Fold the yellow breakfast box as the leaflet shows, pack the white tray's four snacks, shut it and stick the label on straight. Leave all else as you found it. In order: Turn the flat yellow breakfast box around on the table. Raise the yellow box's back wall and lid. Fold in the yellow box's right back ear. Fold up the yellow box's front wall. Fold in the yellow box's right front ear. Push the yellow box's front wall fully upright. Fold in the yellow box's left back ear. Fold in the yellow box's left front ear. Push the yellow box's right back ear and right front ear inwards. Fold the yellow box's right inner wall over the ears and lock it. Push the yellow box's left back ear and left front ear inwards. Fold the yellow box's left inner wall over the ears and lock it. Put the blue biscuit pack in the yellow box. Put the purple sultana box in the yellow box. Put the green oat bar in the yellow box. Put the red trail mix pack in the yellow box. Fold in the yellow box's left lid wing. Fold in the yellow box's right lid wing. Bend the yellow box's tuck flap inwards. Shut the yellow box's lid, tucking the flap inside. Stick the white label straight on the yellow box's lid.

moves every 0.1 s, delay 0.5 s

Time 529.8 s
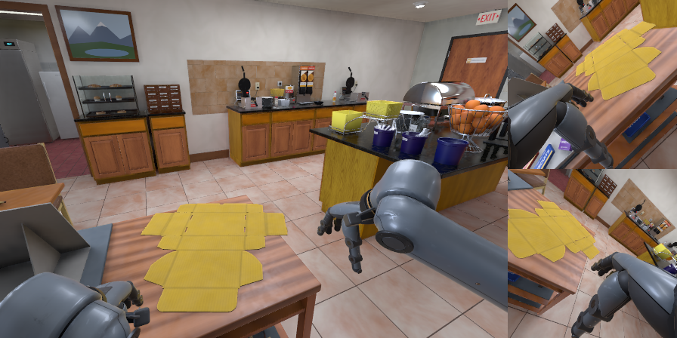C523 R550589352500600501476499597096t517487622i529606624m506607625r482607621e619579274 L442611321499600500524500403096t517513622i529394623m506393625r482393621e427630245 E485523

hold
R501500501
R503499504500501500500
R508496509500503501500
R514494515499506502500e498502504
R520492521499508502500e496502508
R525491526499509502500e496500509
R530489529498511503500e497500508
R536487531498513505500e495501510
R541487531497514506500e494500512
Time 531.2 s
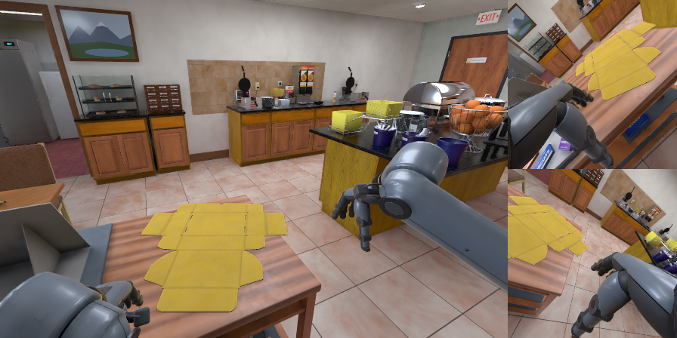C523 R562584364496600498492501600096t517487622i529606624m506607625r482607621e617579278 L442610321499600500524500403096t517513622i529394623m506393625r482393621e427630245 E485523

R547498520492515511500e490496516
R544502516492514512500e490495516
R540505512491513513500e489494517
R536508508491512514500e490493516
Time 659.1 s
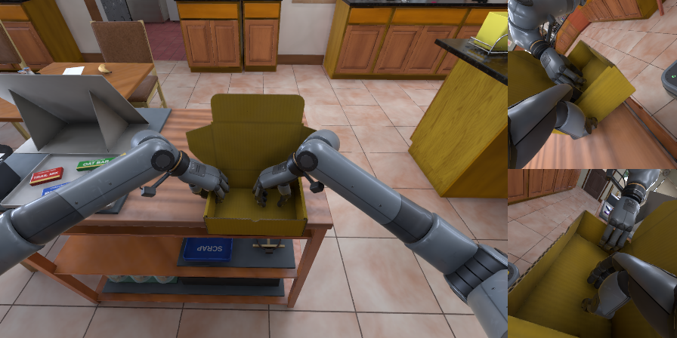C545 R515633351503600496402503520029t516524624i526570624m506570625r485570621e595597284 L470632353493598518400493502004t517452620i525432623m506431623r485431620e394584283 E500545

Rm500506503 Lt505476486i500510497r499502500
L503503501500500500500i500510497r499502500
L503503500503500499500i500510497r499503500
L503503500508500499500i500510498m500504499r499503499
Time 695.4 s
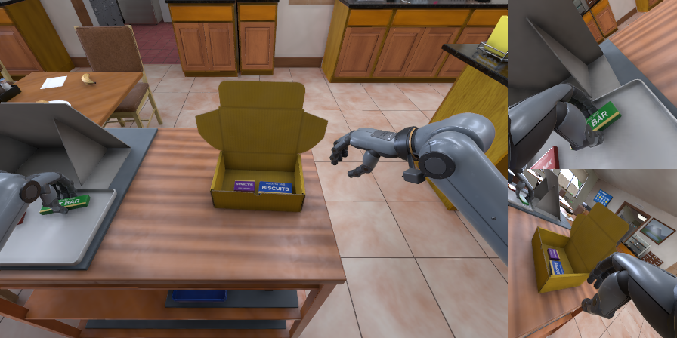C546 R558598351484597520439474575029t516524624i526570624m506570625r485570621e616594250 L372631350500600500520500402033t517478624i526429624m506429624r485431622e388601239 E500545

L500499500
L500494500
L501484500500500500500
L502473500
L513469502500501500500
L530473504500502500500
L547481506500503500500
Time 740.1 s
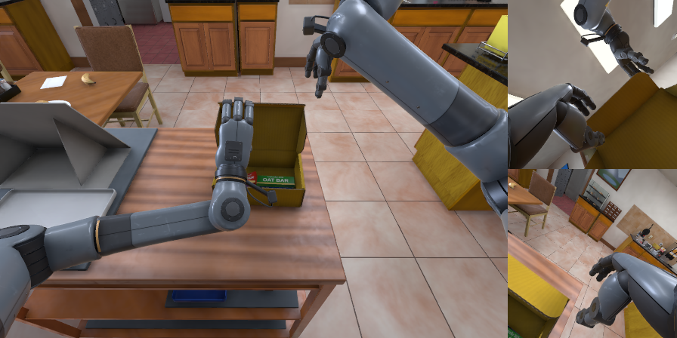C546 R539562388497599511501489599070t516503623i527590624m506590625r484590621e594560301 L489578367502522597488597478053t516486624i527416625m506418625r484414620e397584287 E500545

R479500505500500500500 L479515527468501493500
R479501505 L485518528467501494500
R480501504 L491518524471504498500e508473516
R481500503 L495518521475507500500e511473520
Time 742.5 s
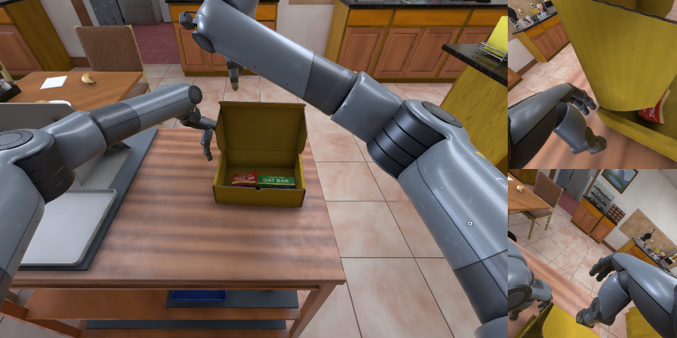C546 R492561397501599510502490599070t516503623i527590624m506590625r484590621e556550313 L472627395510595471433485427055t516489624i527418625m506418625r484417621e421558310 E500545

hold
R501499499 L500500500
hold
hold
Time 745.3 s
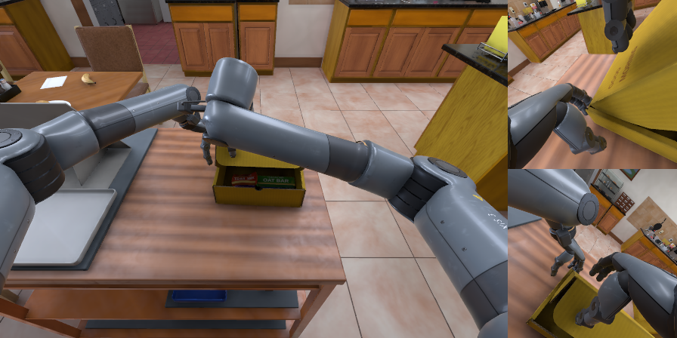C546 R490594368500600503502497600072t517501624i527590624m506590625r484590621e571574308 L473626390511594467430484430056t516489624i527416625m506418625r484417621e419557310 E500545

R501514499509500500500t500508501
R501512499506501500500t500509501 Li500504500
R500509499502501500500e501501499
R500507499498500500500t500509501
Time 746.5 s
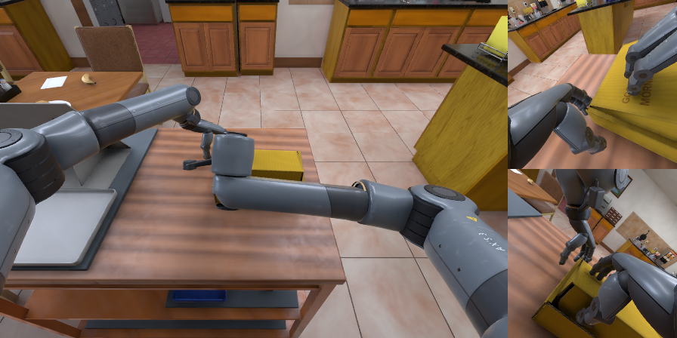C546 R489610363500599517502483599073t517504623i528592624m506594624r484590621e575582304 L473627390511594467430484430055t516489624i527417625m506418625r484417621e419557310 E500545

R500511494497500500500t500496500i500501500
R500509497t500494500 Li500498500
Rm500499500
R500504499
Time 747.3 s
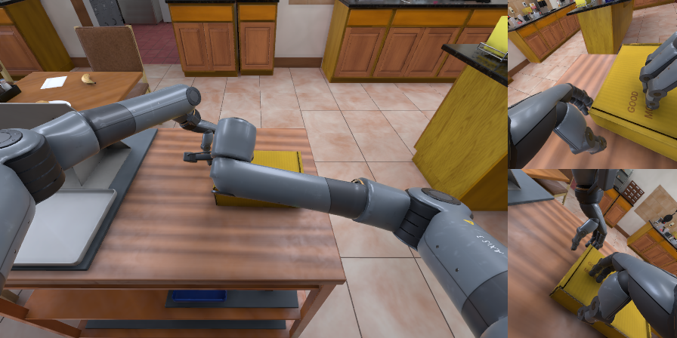C546 R490614357500600496502504600064t517507624i527589625m506586624r484590621e573584303 L473627390510594467430483431055t516489624i527418625m506418625r484417621e419557310 E500545

R501491501m500503501 L495491504
R507483503499498500500m500503501e506490503 L492483505
R516478504501496500500m500502500 L490474503
R529480505502493500500m500501499 L489466500
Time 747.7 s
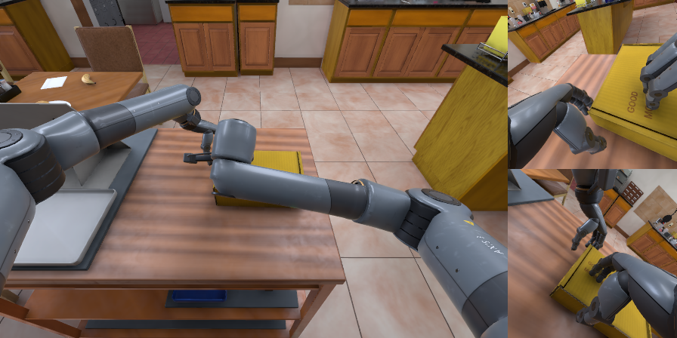C545 R489614357499600496502504600068t517504624i528590625m506586624r484590621e574584303 L473627390510594467430483431055t516489624i527418625m506418625r484417621e419557310 E500545

R541486507502491501500 L488461495501499501500
R547489508503490501500 L488462486505494503500
R547490509503490501500 L486468476508489506500
R546489508503490501500e541490477 L485474469511486508500e456466463
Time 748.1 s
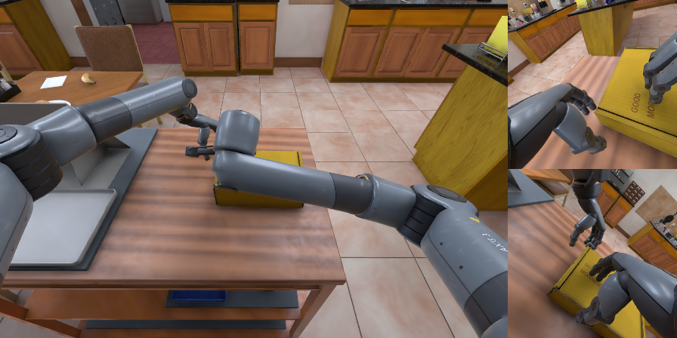C546 R492609357500600495500505600070t517504624i528590625m506590625r484590621e575582303 L470621391511594467430483431055t516489624i527418625m506418625r484417621e419556309 E500545

R546489508503489501500e539487475 L486480467511486508500
R548489509503489501500 L493487475508490505500
R549490510503490501500 L499494487504495502500
R549491510503490501500 L500500496
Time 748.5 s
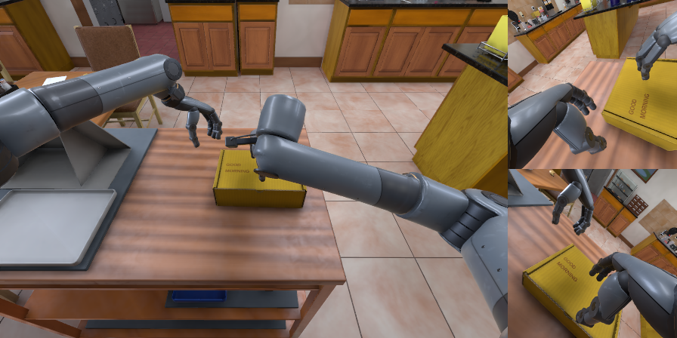C546 R509604360499600499487501599070t517503624i528590625m506590624r484590621e589580298 L465606387509596472435485426055t516489624i527418625m506418625r484417621e410548305 E500545

R547490511503490500500 L500501499
R537491508503492500500
R526493505502494501500 L500500499500500500500
R514497502
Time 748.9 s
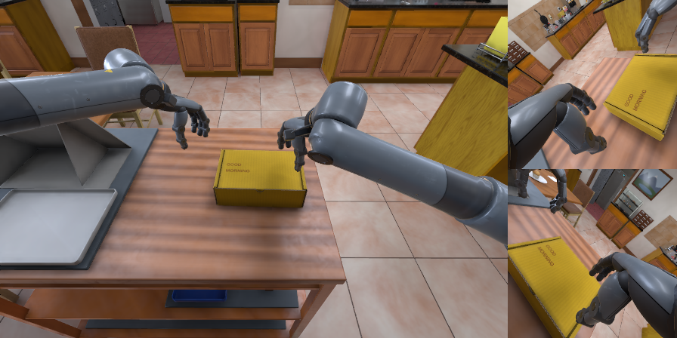C545 R529599364498600504471496596070t517503624i528590625m506590624r484590621e606575287 L460598377504599488450492414055t516489624i527418625m506418625r484417621e394536292 E500545

R505499501500499500500
hold
hold
hold
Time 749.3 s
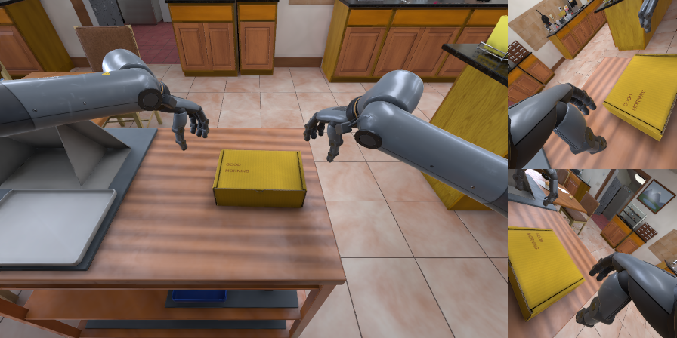C546 R548595367496600508458491590070t517503624i528590625m506590624r484590621e617569274 L460598376504599488450492414055t516489624i527418625m506418625r484417621e393536290 E500545

Le498511501
Le496525502
Le496530502
Le497531501
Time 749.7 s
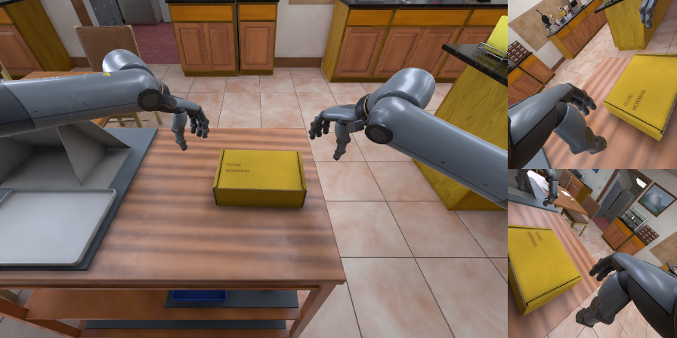C546 R549594368496600508457491590070t517503624i528590625m506590624r484590621e618568273 L460598376504599488450491414055t516489624i527418625m506418625r484417621e393536290 E500545

Le498533502
Re500501500 Le501535501
L500499500e504536502
L499500500e507537503
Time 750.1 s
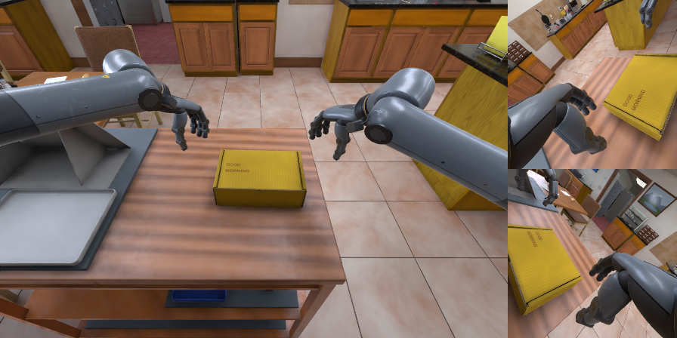C546 R549594368496600508457491590070t517503624i528590625m506590624r484590621e618568274 L460598376503599488450491414055t516489624i527418625m506418625r484417621e392541290 E500545

Le509537502
Le513540502
L500500500e518541503
Le522539503
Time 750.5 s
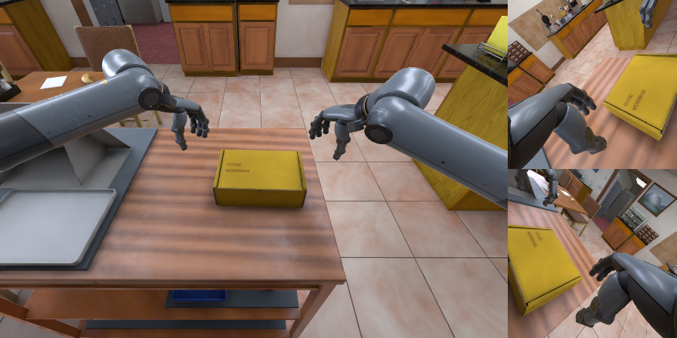C546 R549594368496600508457491590070t517503624i528590625m506590624r484590621e618568274 L460598376503599488450491414055t516489624i527418625m506418625r484417621e391554291 E500545

Le526537503
L500501500500500500500e530536503
Le533533504
Le536530504
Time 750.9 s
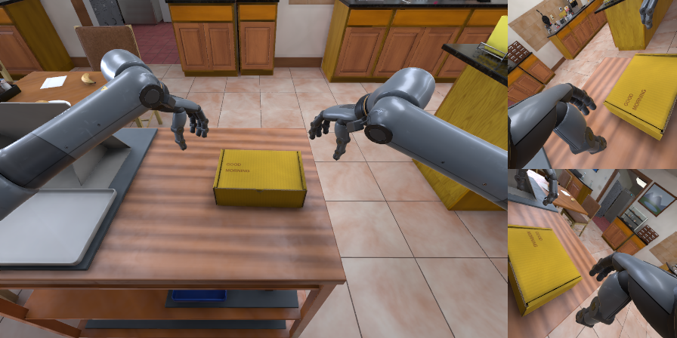C546 R549594368496600508457491590070t517503624i528590625m506590624r484590621e618568274 L460598376503599488450492414055t516489624i527418625m506418625r484417621e397575292 E500545

L500500499e539526504
Le542522504
L501500500e543517504
L501501500e540511504
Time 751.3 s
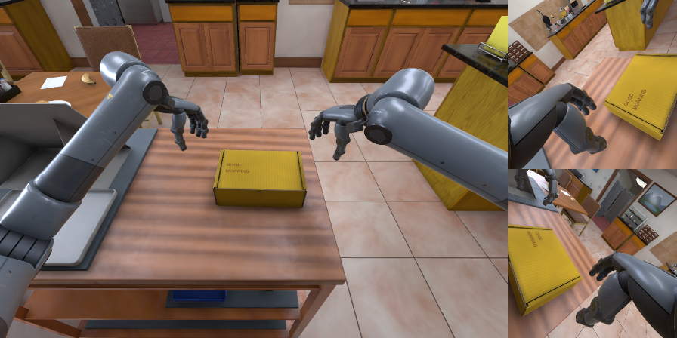C546 R549594368496600508457491590070t517503624i528590625m506590624r484590621e618568273 L460598377504599489450492414055t516489624i527418625m506418625r484417621e406587292 E500545

Le526505502
hold
L500499500499500500500
hold
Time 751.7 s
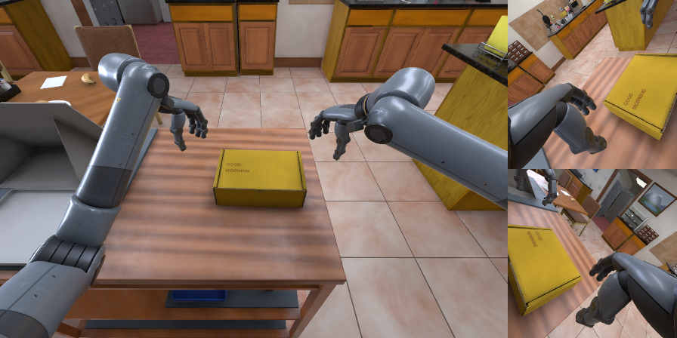C546 R549594368496600508457491590070t517503624i528590625m506590624r484590621e618568274 L460598376504599489450492414055t516489624i527418625m506418625r484417621e427601294 E500545

R500500500
Li500499500
Lt500504500i500494501m500509496r500504499
Lt500512500i501486501m500523485r501518492
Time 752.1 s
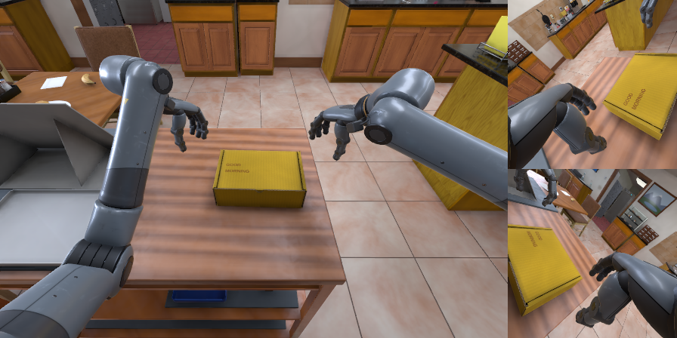C546 R549595368496600508457491590070t517503624i528590625m506590624r484590621e618568273 L460598376504599488450492414055t516489624i527418625m506418625r484417621e434603294 E500545

Lt501520499i502484500m500533467r503538472
Lt501520498i502486499m500529456r502537455
Li501489498m500516470r501523456
hold
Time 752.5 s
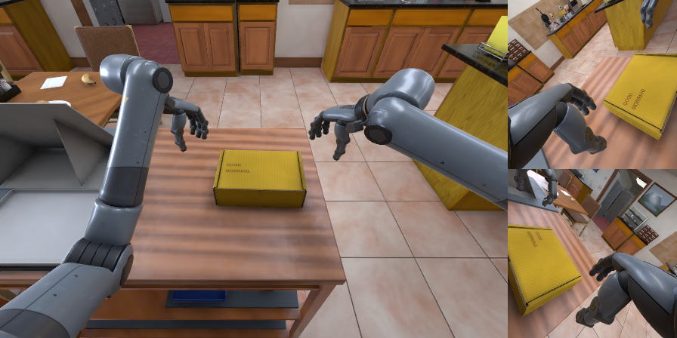C546 R549595368496600508457491590070t517503624i528590625m506590624r484590621e618568273 L460598376504599488450491414055t516489624i527418625m506418625r484417621e434602294 E500545

Lm500501494
Lm500500495r500500496
R498501502501497500500t500505500i500497500m500495500r500496500 L496500498501498501500t500496501i500504501
R492503506502491501500i500496500r500495500 L487499494503494502500t500491502i499510501r500500499
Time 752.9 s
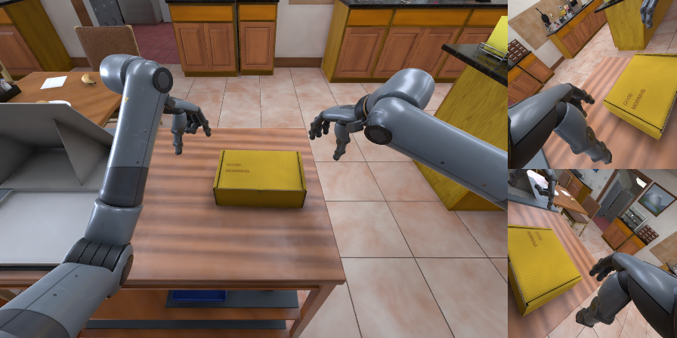C546 R549595368496600508457491590070t517503624i528590625m506590624r484590621e618568273 L460598376504599488450491414069t517511622i529397625m506455581r487459578e434602294 E500545

R485506512503483503500t500505500m500495500 L474499490505489503500t500489502i499510501
R477512519504474504500t500504500i500496500m500496500r500496500 L461498486506484504500t500488501i499512500
R473519522505470504500i500496500 L453498483507480505500t500488500i499512500
R474524522505471504500t500505500i500498500 L449498482508478505500t500490500i499512500
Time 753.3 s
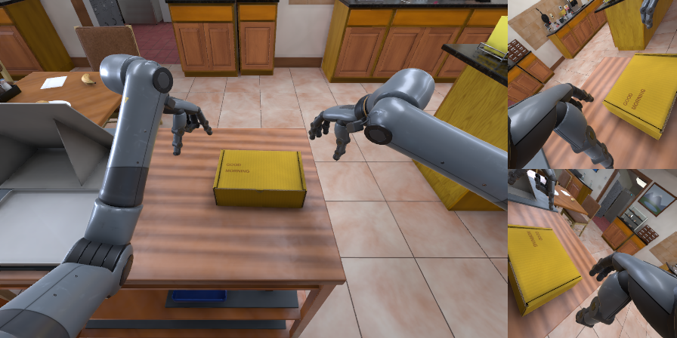C546 R549595368496600508455491589069t517504624i527590625m506590624r484589621e618569274 L459598376503599488451491413070t517512622i529396624m506456575r487460567e433603294 E500545

R480522516504477504500t499500500 L450498481509478506500t500490500i499512500
R489513509502487503500t500504500i500498500m500499500 L451498481509478506500t500489500i499512500
R496505503501495501500t500499500i500499500 L451498481508478506500t500491500i499512500
L450498483508478506500t499492500i499505500
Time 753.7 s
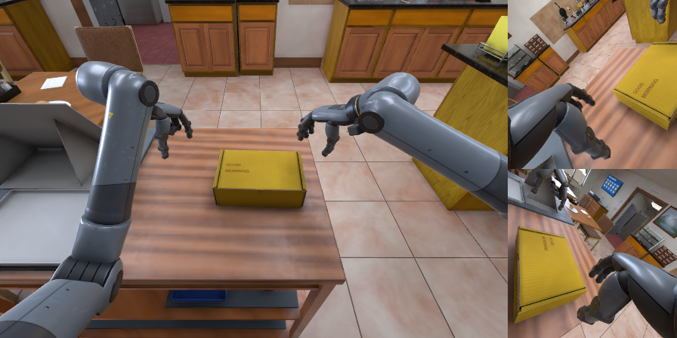C546 R542599374489599510433485572059t517509624i527585625m506584624r484584621e614571278 L447597372500600497468497405051t517500624i528408625m506456575r487460567e429607289 E500545

L449499485509478506500t499493500i499505500
L450502488509478506500t500493500
L449503490508477506500t500497499i499510498m500500499r500500499
L449502490508477506500i500501500m500501500r500500501
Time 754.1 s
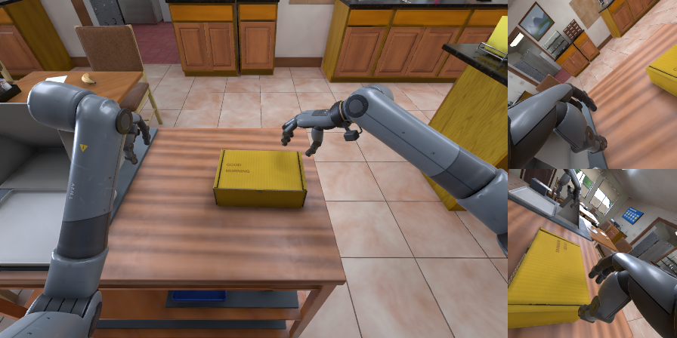C546 R535606380482598510416479550054t517512624i527583625m506583624r484583621e605577287 L425596365491599509500509400031t517487624i526424625m506456575r487460567e422613277 E500545

L449502490509477506500t500498500m500500501r500500501
L449502490509477507500t500498500m500500501r500500501
L449503491509477507500
L449504492509477506500r500500499
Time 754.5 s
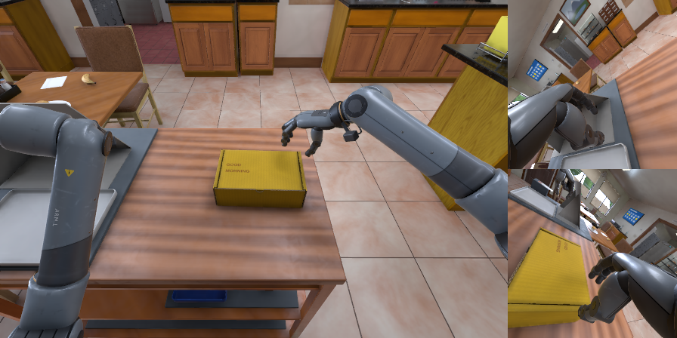C546 R534606380482598510416479550055t517511624i527583625m506582624r484583621e605577287 L403596359479596518531524408019t517479624i526430625m506456575r487460567e417617266 E500545

L450504494509477506500
L449504495509477506500
L449505496509477507500
L449505496509477507500e491493509
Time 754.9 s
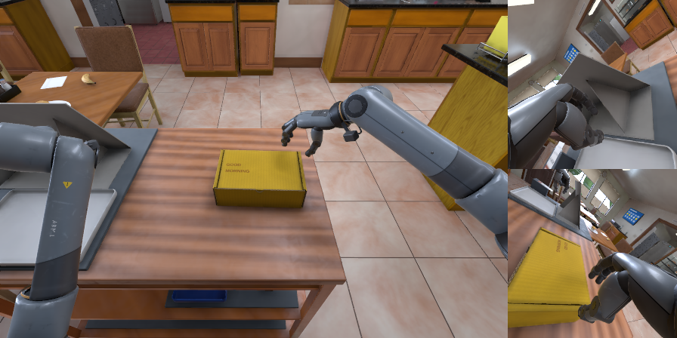C546 R534606380482598510416479550055t517511624i527583625m506582624r484583621e605577287 L377596355462590521559541430017t517477624i526431625m506456575r487460567e415618259 E500545

L449505496509477506500e489490513
L449504496509477506500e489488517
L449506495509477506500
L450508494509477506500
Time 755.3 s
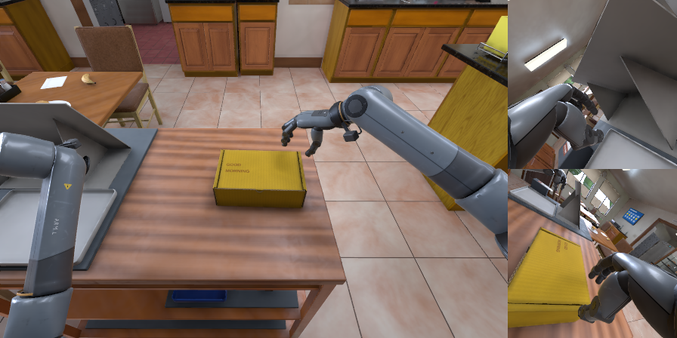C546 R534606380482598510416479550055t517511624i527583625m506582624r484583621e605577287 L358597353450584518573553456017t517477623i526431625m506456575r487460567e414618259 E500545

L455508494508480506500
L464507494507484505500
L477505495505489503500
L490502497
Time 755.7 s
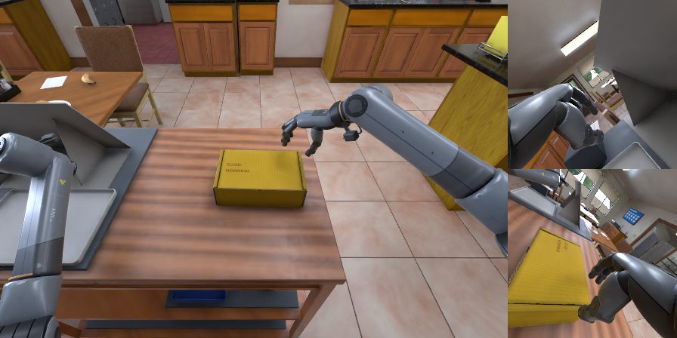C546 R534606380482598510416479550055t517511624i527583625m506582624r484583621e605577287 L335598351437577510577563490017t517477623i526431625m506456575r487460567e411614265 E500545

hold
hold
hold
hold
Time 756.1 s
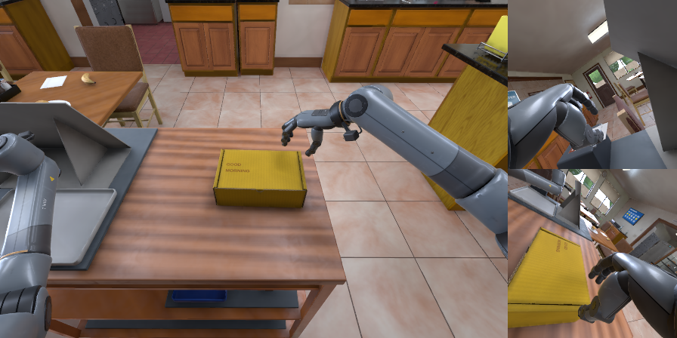C546 R535606380482598510416479550055t517511624i527583625m506582624r484583621e605577287 L316601349430571500570569519017t517477623i526431625m506456575r487460567e406605275 E500545

hold
L500500501
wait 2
L501500500
hold
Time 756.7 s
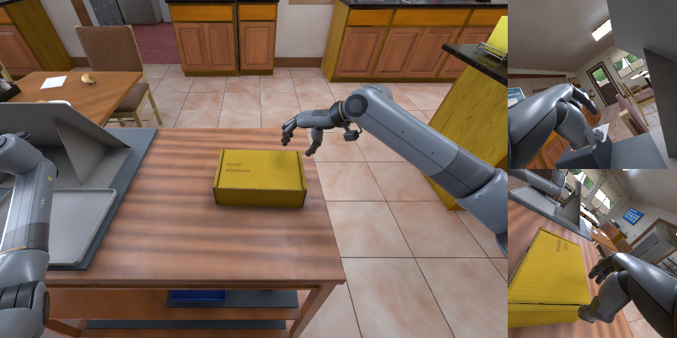C546 R534606380482598510416479550055t517511624i527583625m506582624r484583621e605577287 L315601348430571500570569520017t517477623i526431625m506456575r487460567e406605275 E500545

hold
L501504499
L502509498500499500500
L503516497
L504520496500499500500
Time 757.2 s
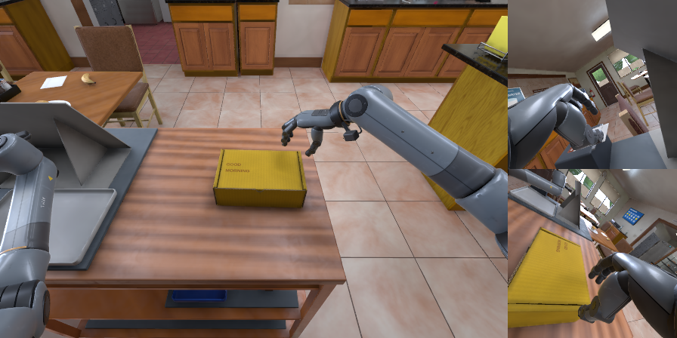C546 R534606380482598510416479550055t517511624i527583625m506582624r484583621e605577287 L315602349430571500570569520017t517477623i526431625m506456575r487460567e406605276 E500545

L504520496500499500500
L503515497500499500500
L502508499
hold
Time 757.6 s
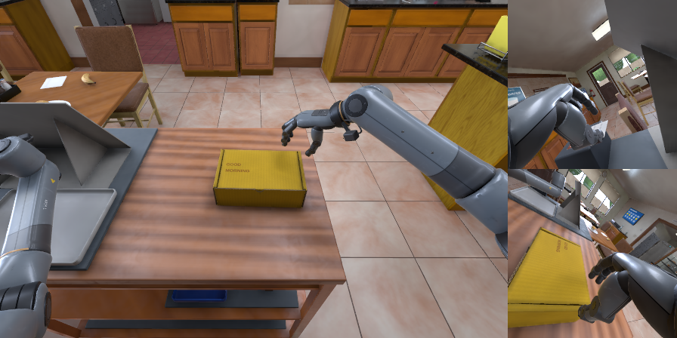C546 R534606380482598510416479550055t517511624i527583625m506582624r484583621e605577287 L316605348430571499570569521017t517477623i526431625m506456575r487460567e407606275 E500545

hold
hold
hold
hold
